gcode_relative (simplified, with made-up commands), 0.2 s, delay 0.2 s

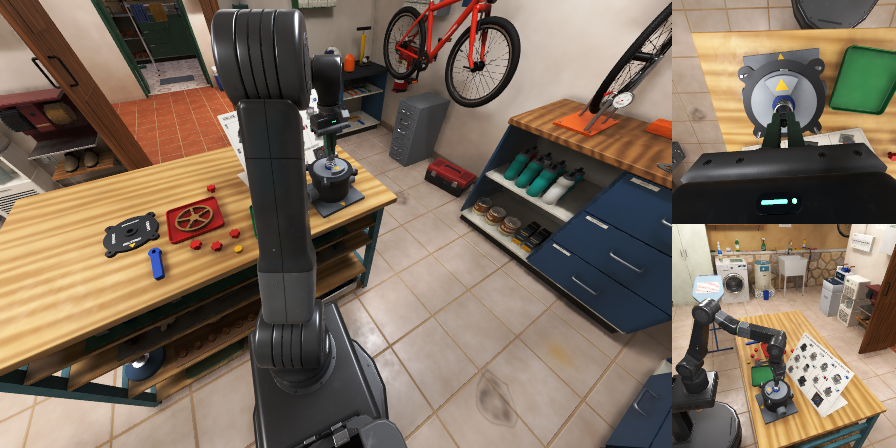R 549 -256 193, 0 0 -100, -22 97 0, 8. Base. Camera -95 -30 586, 62 -24 -74, -36 -93 0

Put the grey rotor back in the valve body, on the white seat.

G91 G1 X0.1 Y-0.9 Z-5.5 A0.0 B0.0 C0.0 S0.0
